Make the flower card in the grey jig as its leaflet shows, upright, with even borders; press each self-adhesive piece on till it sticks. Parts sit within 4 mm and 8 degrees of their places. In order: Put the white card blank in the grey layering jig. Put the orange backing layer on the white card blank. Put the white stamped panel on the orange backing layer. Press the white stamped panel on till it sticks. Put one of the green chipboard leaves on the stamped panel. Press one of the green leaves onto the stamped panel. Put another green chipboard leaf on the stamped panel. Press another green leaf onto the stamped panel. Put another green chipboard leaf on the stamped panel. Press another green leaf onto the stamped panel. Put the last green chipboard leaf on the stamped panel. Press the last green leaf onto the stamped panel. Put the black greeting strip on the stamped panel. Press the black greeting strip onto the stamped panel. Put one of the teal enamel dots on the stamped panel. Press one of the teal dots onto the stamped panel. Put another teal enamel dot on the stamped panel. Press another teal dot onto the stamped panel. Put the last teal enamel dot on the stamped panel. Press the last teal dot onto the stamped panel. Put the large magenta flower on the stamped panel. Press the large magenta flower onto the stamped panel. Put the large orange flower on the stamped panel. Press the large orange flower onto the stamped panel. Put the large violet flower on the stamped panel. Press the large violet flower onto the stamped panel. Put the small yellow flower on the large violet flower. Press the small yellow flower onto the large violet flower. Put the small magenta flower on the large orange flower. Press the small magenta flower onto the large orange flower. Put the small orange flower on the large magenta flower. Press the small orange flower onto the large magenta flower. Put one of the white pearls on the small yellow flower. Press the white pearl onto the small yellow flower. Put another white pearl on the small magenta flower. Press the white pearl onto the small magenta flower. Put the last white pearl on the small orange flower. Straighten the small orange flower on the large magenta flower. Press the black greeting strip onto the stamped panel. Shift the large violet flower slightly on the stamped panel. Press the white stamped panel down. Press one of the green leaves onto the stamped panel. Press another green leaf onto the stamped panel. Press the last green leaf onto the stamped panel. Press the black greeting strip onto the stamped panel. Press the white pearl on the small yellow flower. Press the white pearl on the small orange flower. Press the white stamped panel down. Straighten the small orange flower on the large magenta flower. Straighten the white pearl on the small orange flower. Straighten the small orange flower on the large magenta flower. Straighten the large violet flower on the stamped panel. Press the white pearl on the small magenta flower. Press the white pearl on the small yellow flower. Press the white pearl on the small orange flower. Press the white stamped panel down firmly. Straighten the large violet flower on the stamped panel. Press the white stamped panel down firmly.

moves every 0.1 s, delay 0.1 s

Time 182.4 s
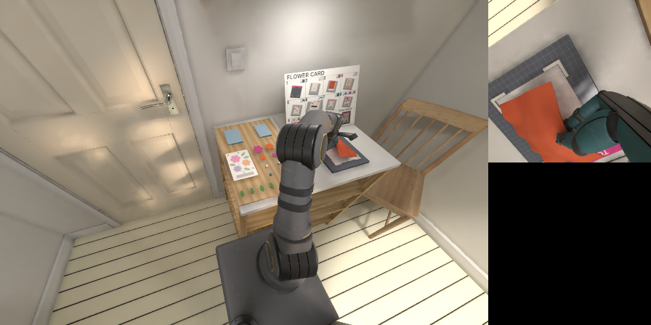C550 R608626391579537550463592490000t513535604i518542605m504543605e533557316 E482550

R496514499495499508500
R497513499494499510500
R498512500493498513500
R499511500492498515500
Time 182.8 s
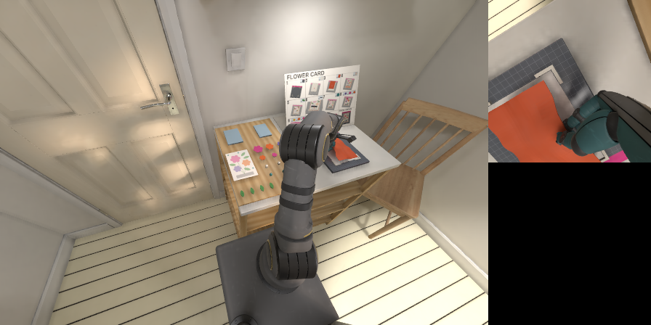C550 R606631390575546548456588485000t513535604i518542605m504543605e536558318 E482550

R500508500494498512500
R500504500
hold
R500500500499500501500
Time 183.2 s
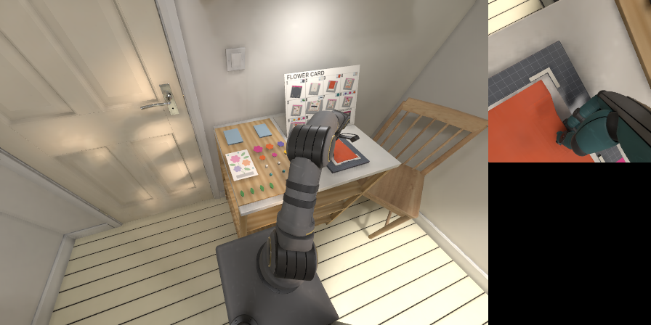C550 R606634390568558546445581478000t513535604i518542605m504543605e540560320 E482550

hold
hold
hold
R499500501500501500500
R498500501
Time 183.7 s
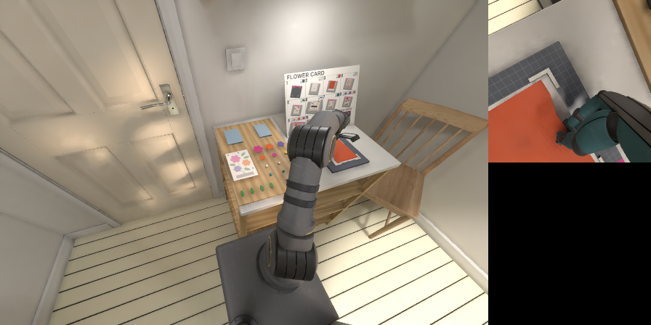C550 R606634390566560545444580477000t513535604i518542605m504543605e541561320 E482550

R497500501500502500500
R497499501500502500500t504528485
R498499501500502500500
hold
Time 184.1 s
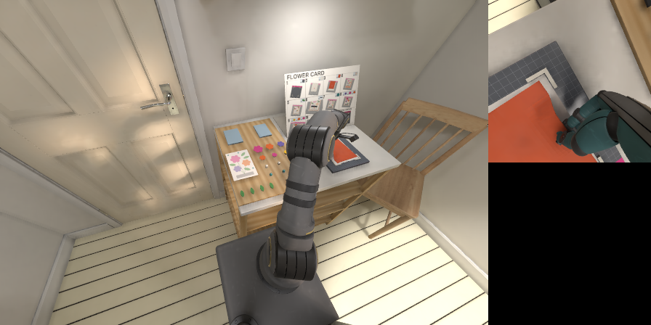C550 R605634390567560544444580478000t513535604i518542605m504543605e540561320 E482550

hold
hold
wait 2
R499500500
hold
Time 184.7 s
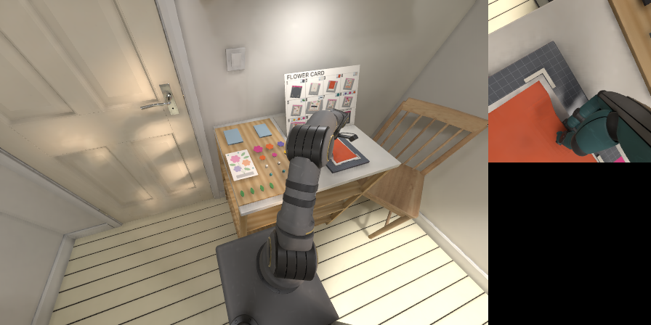C550 R605634390568560543443580479000t513535604i518541605m504543605e540561320 E482550

R499500500
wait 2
R500500500500502500500
R499500500500504500500
R499500500500506500500
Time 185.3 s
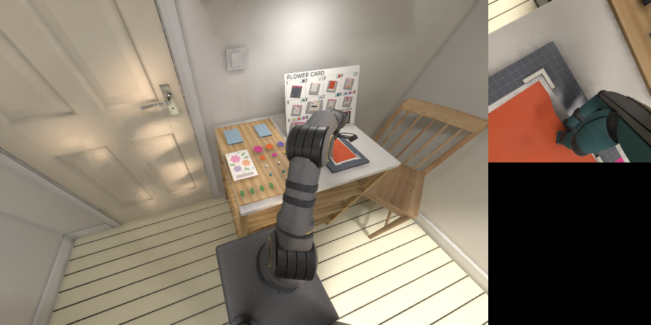C550 R605634390568560543443580479000t513535604i518541605m504543605e540561320 E482550

R499500500500506500500
R500500500
hold
hold
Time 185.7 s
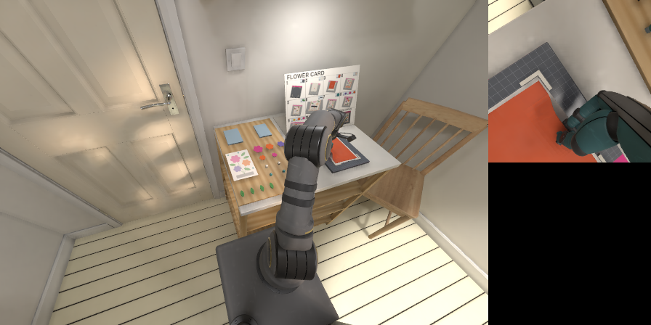C550 R604634390570560539442580483000t513535604i518541605m504543605e539561321 E482550

hold
R500500501500499500500
R501500501500497500500t503522490i498480490m500491495
Rt501508497i499493497m500497498
Rt500499500i500501500m500501500
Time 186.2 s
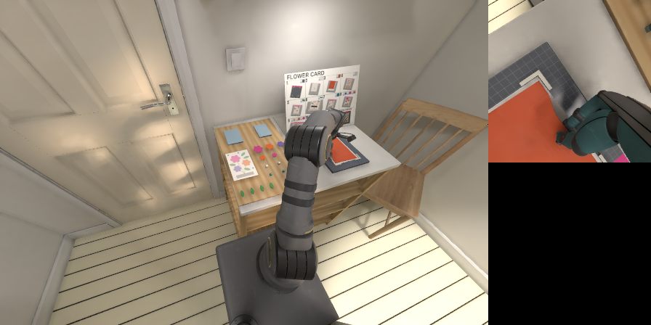C550 R605634390570560539442580482000t513534604i518542605m504543605e539561321 E482550

Rt500499500i500502500
Rt500498500i500501500m501502500
Rt500498500i500502500m500502500
Rt500495500i500507500m501507500
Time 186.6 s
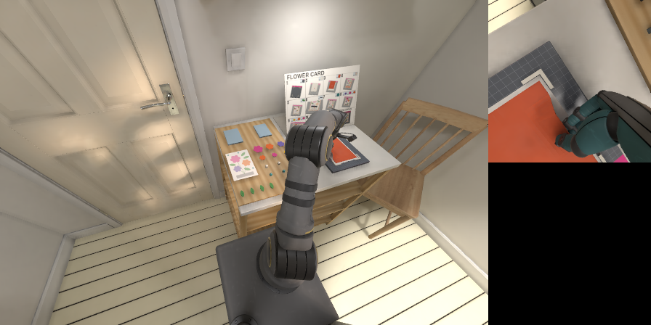C550 R605634390569560540442580481000t513532604i517544606m504545605e540561321 E482550

Rt500494500m500506500
Rt500497500m500506500
Rm499507501
hold
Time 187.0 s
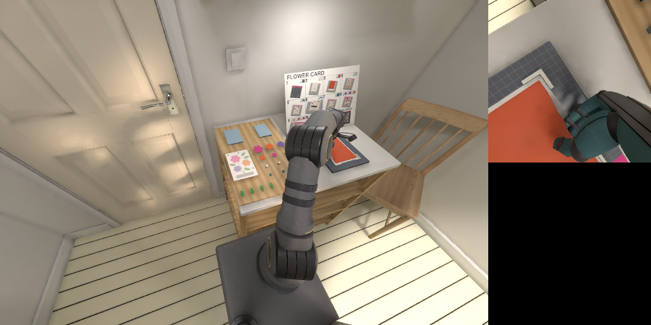C550 R605634391569559541442580482009t513527604i517550606m504547604e540561321 E482550

R499501500m499508502
R498501500
R494501498m500508503
R489502497m500508503e491497497
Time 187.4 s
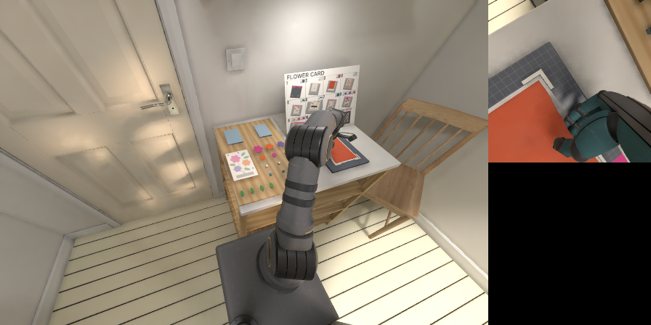C550 R605634390569560541442580482010t513527604i517551606m503549604e540561321 E482550

R485502495e488495496
R482501494
R482496494m500508502
R484491495
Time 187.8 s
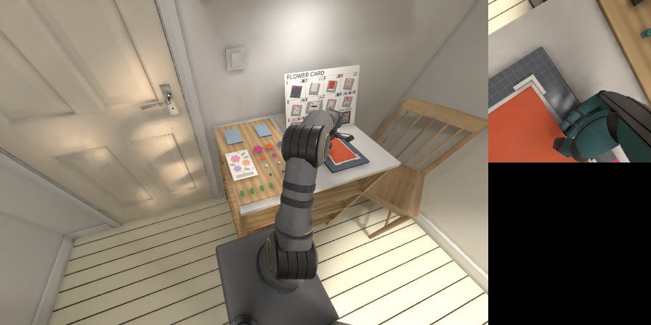C550 R601634389569559541442580482010t513527604i517551606m503550605e537560320 E482550

R488490497m500508502
Rm500503501
Rm500496499
Rm500494499
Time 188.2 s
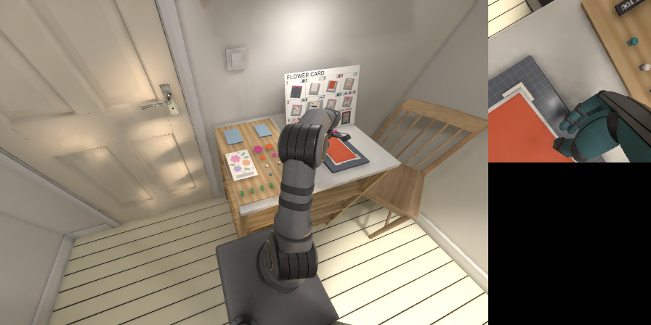C550 R597632388569559541442580482014t513527604i517551606m503558607e534557317 E482550

hold
hold
R513497506496499506500
R526495511492499512500
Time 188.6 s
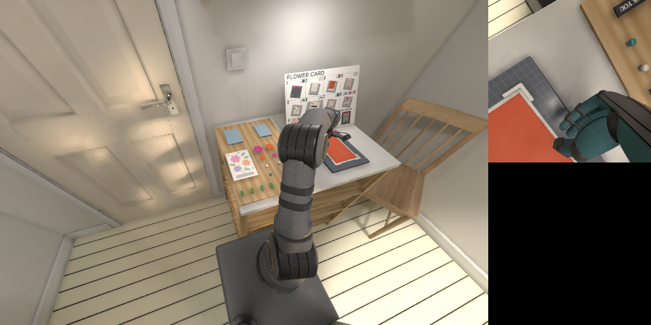C550 R597631388569560540442580481011t513527604i517551606m503552606e534557317 E482550

R538494516489499516500
R542497517489498517500
R541502516492498513500
R538508513495498508500
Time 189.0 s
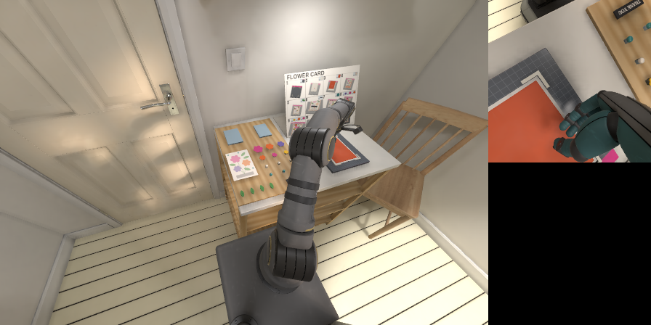C550 R606630392560572534432569474011t513527604i517551606m503552606e546567325 E482550

R528511509498499504500
R517512505
R508511503
R503510501
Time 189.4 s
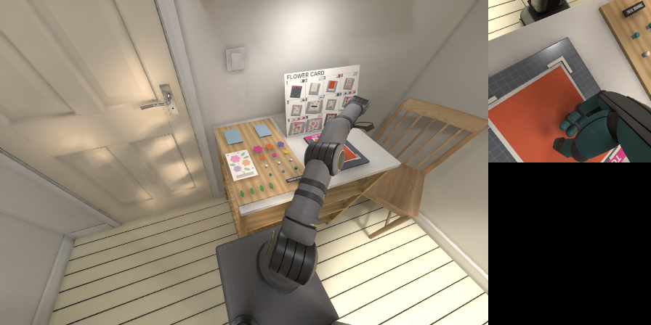C550 R615633395554578531428562469011t513527604i517551606m503552606e559583330 E482550

R501508501
hold
hold
Ri501503500m500505501
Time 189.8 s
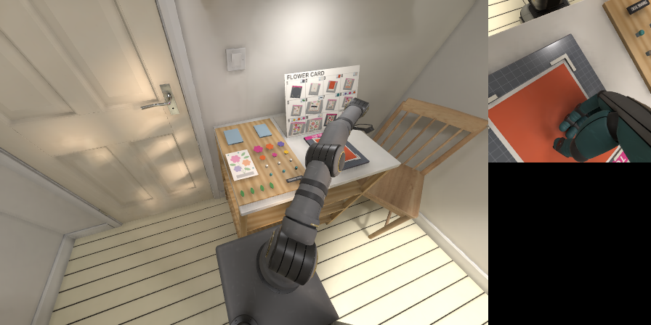C550 R616635395553578532428562470009t513527604i517549605m504548604e560583330 E482550

Rm500506502
Ri501504500m500507502
Ri500505501m500508503
Rm500509503
Ri500505502m500510504
Rm500510504
R501502501t500496501i500509502m500515504
R500491501t500491500i500516501m500520502
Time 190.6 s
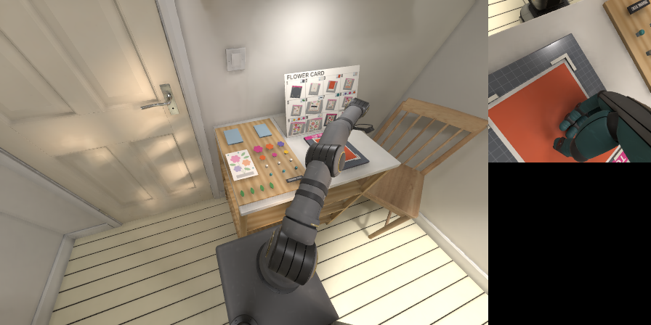C550 R616635395553578532427562470009t513528604i518550605m504548604e561583330 E482550

R496478500499500501500t500497500i500511501m500517502
R480472497497501504500t500494500i500515500m500520501
R462471494496502508500t500491500i500511499m500513499
R445478490494503512500t500485500i500510499m500508499
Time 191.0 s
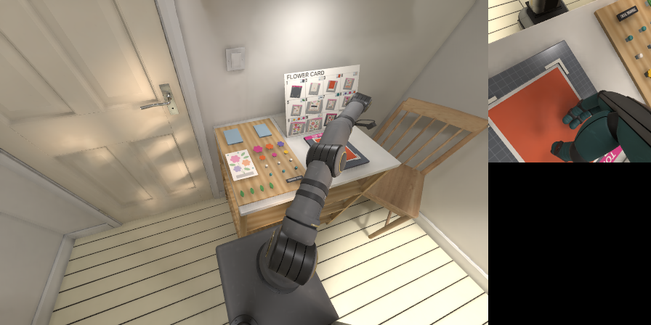C550 R615630395552579531426561470029t513522604i518563606m504566606e560583329 E482550

R434485488492503515500t500482500i500510500m500507499
R429491487491503516500t500481500i500513500m500510500
R427493487491503517500t500485500i500512500m500510500e469475493
R426494486491503517500i500508500
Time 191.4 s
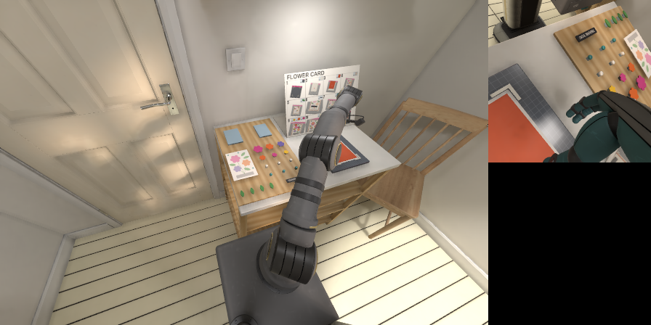C550 R593624391540589523417545468066t513501605i518579605m503579605e552573328 E482550

R425494486491503517500
R425494486491503517500
R425494487491504518500
R426495486491504517500
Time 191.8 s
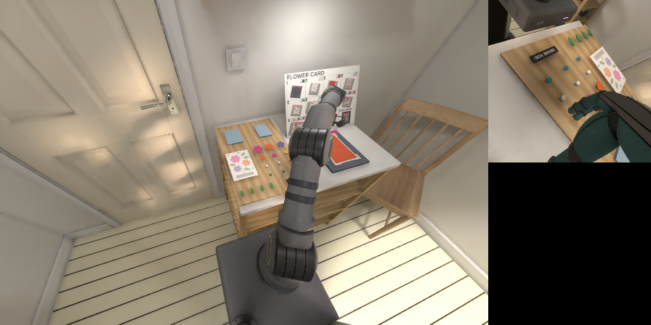C550 R569623387524596513409527468077t512494605i518585605m503584605e543566325 E482550

R426496486491503516500t500497499i500503500m500503500
R426499485492502514500t500495499i500505499m500506500
R426502484493502512500
R426505483495502509500
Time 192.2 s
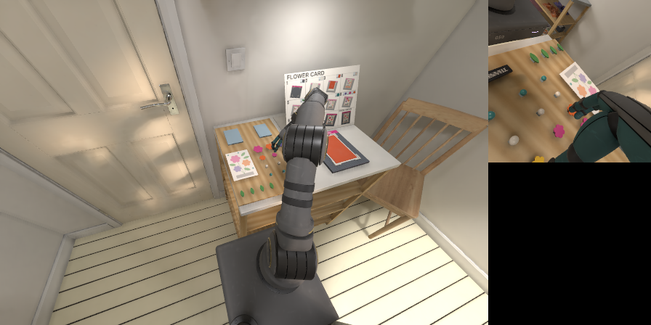C550 R546622382508600504405509469080t512491604i518588604m503588605e537561321 E482550

R426508482496501507500
R426511482e477486481
R427514481e478488481
R427515480e479490482
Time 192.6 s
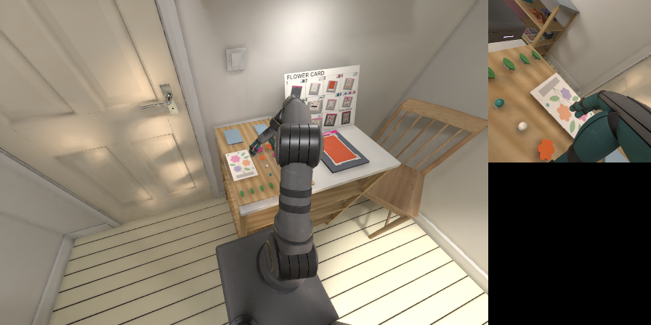C550 R522625377501600500405501470080t512490603i518590604m503590605e531556315 E482550

R431515481
R450511486
R472506492
hold
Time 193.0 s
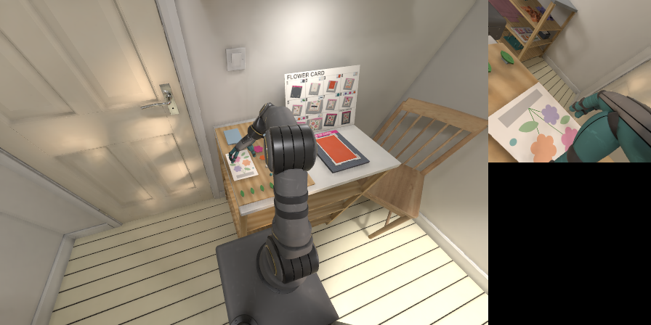C550 R502629371501600500405501470080t512490603i518590604m503590605e525553310 E482550

R497500499
hold
hold
hold
Rt500497499i500503498m500501499
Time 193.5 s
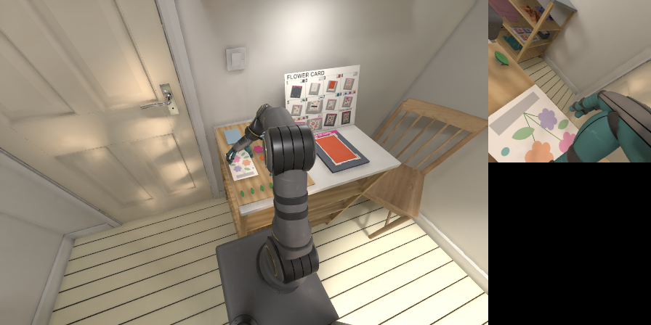C550 R501629371500600500405500470080t512490603i518590604m503590605e525553310 E482550

Rt500490495i500511494m500507496
Rt500484491i500517489m500515491
Rt500483488i500518487m500516489
Rt500487490i500514490
Ri500509491m500509493
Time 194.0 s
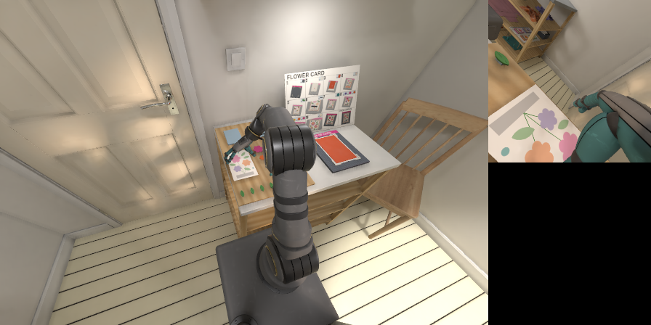C550 R501629371500600500405500470080t513476596i518603597m503602598e525553310 E482550

Rt500497497i500503496m500505496
Rt500499498i500501498
R500501500t500502502i500494505m500496503
R500507500t500505504i500495504m500495504
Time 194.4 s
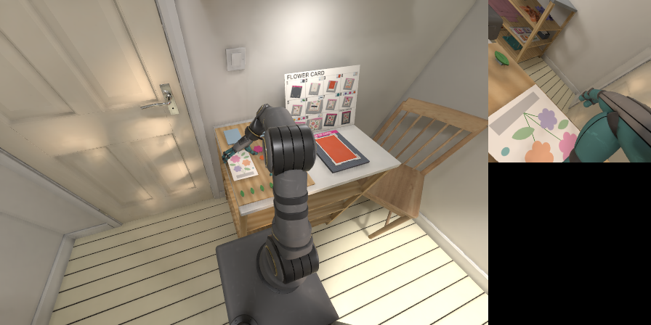C550 R501629371500600500405500470080t512469590i518610590m503610591e525553310 E482550

R501514500500501501500t500504504i500495504
R501519500t500502502i500498501m501500500
R501520500t500503501i500495502m500499500
R501518500500500501500t500499499i500499500m500499501
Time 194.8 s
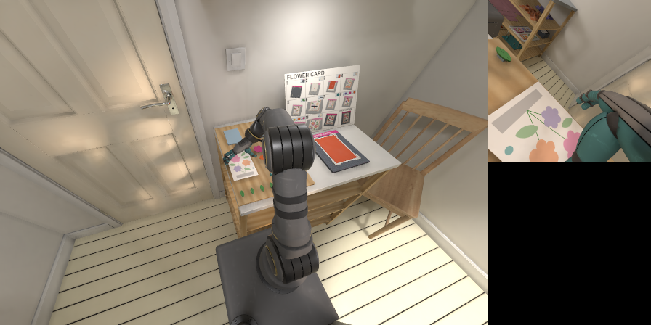C550 R501633371500600500404500471080t513473593i518605594m503606595e524553311 E482550

R501514500t500501500i500498501m500499501
R501509500t500506504i500496503m500497502
Rt500500501i500502499m500500501
Rt500502502i500501500m500498501
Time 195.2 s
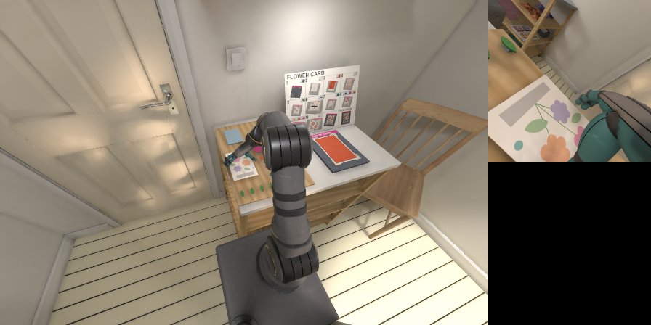C550 R501638371499600500404499471080t513474594i518602596m504605596e524555313 E482550

Rt500497498i500504498m500501499
hold
hold
Rt500505503i500494504m500494504
Rt500512507i500488508m500489508
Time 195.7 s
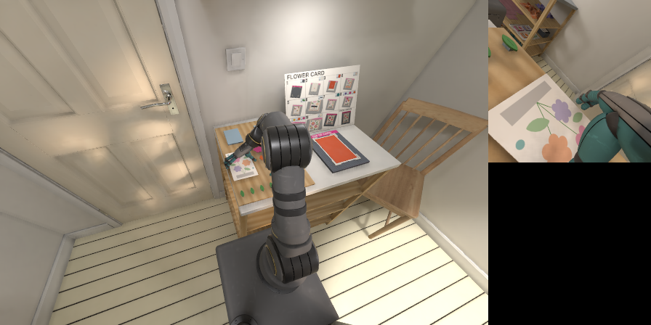C550 R501638371499600500404499471080t513474594i518604595m504605595e524555313 E482550

Rm500489508
Rt500508505i500494504m500495503
Rt500502502i500497501m500501499
Rt500502500i500494501m500499498
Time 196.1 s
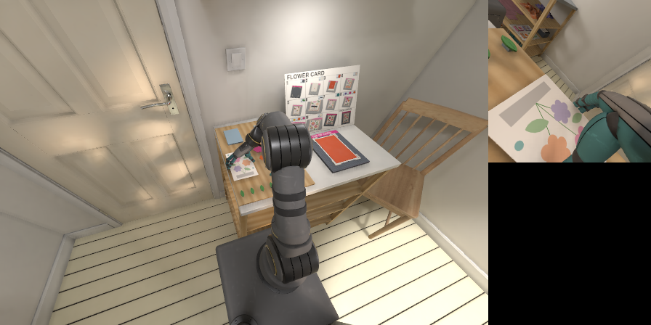C550 R501638371499600500404499471080t513481599i518598600m504597602e524555313 E482550

Rt500506502i500491503m500497500
hold
Rt500510503i500489504m500494502
Ri500488505
Rm500494502
Rt500510504
hold
Ri499488504
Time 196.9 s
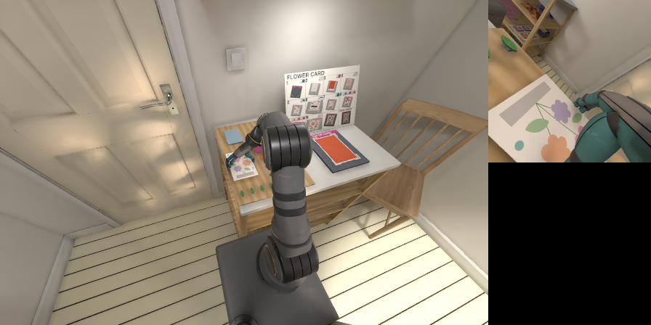C550 R501638371499600500404499471080t513481599i518597600m504597601e524555313 E482550

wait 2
R501499501
R501497501
R501496501
R501495501
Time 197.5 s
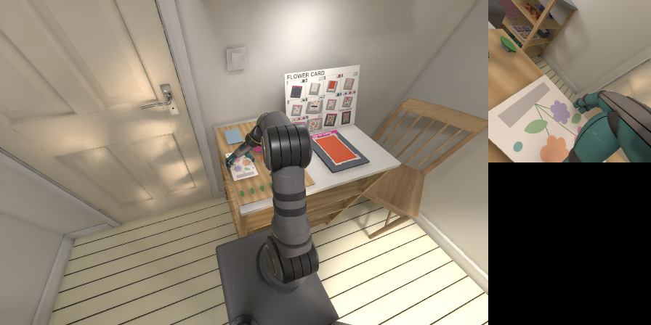C550 R501638371499600500404499471080t513481599i517596601m504596602e524555313 E482550

hold
hold
hold
hold
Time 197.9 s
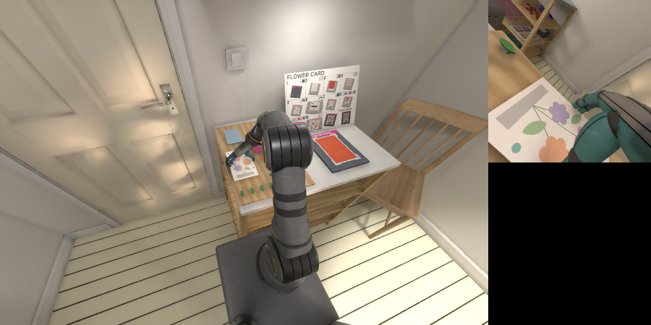C550 R501636371499600500404499471080t513481599i517595601m504596602e524554312 E482550

R500497500
R501494500
R501491500
R501491500
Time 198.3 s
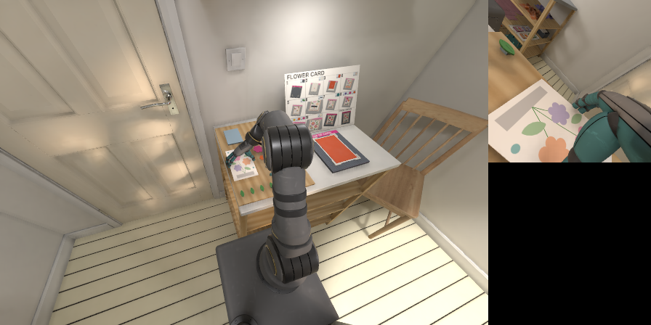C550 R501635371499600500404499471080t513481599i517595601m504596602e525554312 E482550

R500493500
Rt499512504i500491503m500496501
hold
hold
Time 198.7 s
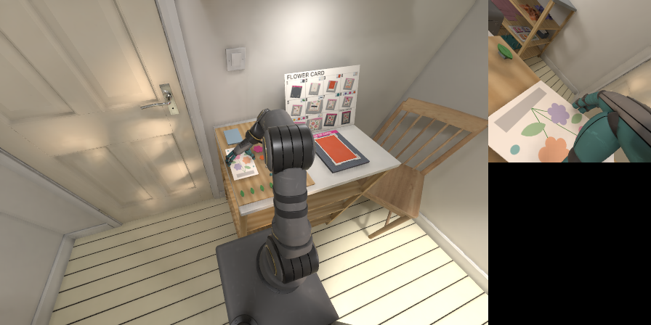C550 R501634371499600500404499471080t513481599i518595601m503596602e525554311 E482550

hold
R495500499
R490501497
R486503495
R486504495
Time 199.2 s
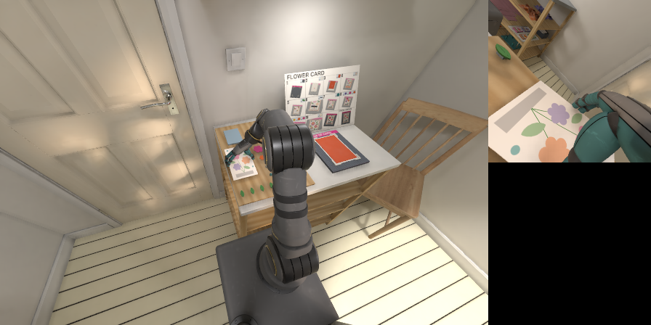C550 R499634370499600500404499471080t512481599i518595601m503596602e524553311 E482550

R490506497
R494507499
R497509499
R499509500
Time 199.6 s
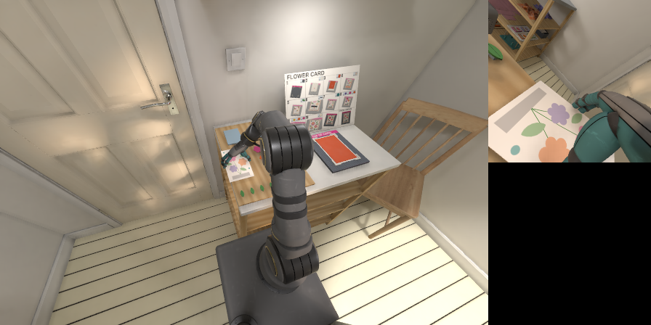C550 R496635369499600500404499471080t512481599i518595601m503596602e524553310 E482550

hold
hold
hold
hold
